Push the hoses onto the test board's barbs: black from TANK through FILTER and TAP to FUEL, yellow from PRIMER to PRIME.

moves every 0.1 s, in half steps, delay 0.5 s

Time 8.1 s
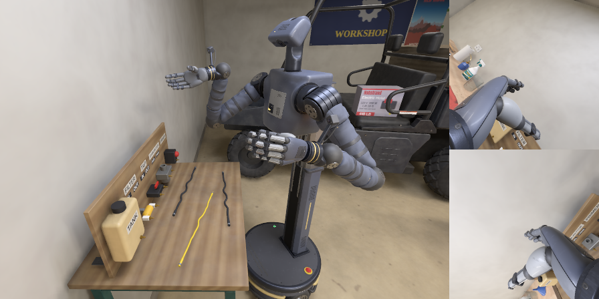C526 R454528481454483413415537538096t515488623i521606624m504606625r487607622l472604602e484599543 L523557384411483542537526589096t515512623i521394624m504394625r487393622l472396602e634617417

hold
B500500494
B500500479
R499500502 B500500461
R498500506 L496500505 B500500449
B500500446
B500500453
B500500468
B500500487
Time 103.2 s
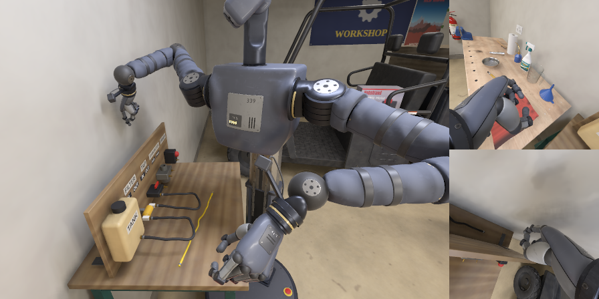C526 R404577485543586527414530541000t532578594i529610621m505540564r490537559l478537555e446512529 L495594318427565521528500596011t518471607i517434608m507457575r490460566l479461559e617555331

Rt494483496m500502503r500500502l500500501
Rt497492498l500500501
Rt498505500i499496501r500501502l500501502
Rt500514501i500489502
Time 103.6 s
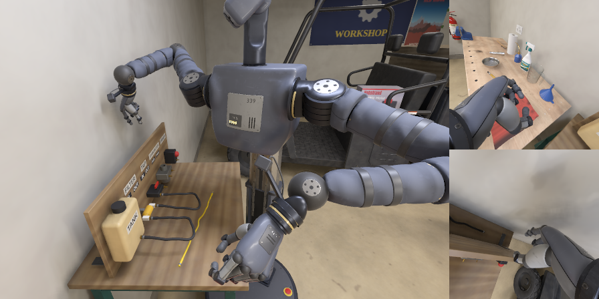C526 R404577485543586527414530541034t525525627i519607623m506542570r490538561l478538556e446512529 L495594318427565521528500596011t518471607i517434608m507457575r490460566l479461559e617555331

Rt500514501i499489501
Ri500486496
Ri500489491
Ri501487483
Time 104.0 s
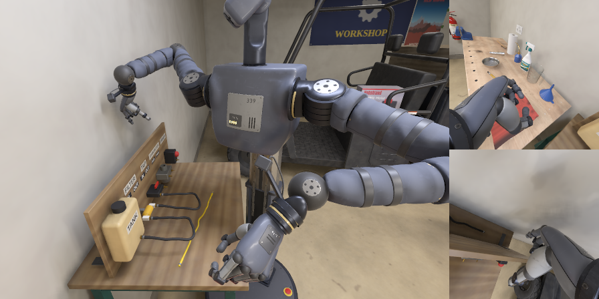C526 R404577485543586527414530541070t515490624i516606624m506543574r490539564l479538558e446512529 L495594318427565521528500596011t518471607i517434608m507457575r490460566l479461559e617555331

Rt500499497i501489486
Rt500504494i501490491
Rt501510487i501490498
Rt501511483i501495499
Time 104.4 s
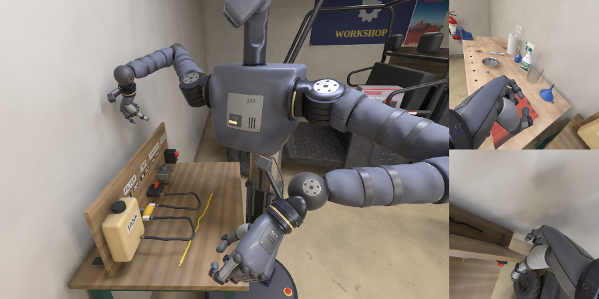C526 R404577485543586527414530541050t515503626i515592625m506543574r490540566l479539560e446512529 L495594318427565521528500596011t518471607i517434608m507457575r490460566l479461559e617555331

Rt501510487i501495500
Rt500509493i500496500
Rt501510498
Rt500503499i500497499
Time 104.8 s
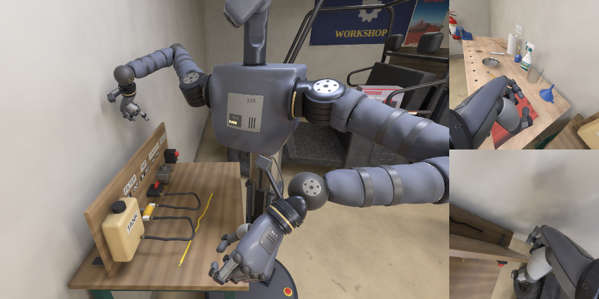C526 R404577485543586527414530541040t515505624i516576608m506543574r490540566l479539560e446512529 L495594318427565521528500596011t518471607i517434608m507457575r490460566l479461559e617555331

Rt501510497i502489495m500500498r500501498l500501498
Rt500501500i500500499m500501500r500500501l501500500
Rt501502500i500502501m500500501r500500501
Rt500499501m500500501l500500501
